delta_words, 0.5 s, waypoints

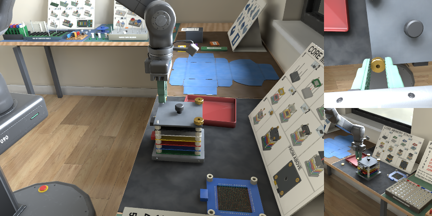R -12 356 682, 0 100 0, -13 -1 -99, 23. Base. Camera 1241, -2 50 86, 100 4 0

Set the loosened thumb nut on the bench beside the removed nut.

R right 1 up 44 away 6 cw 33 close 9 B500500500
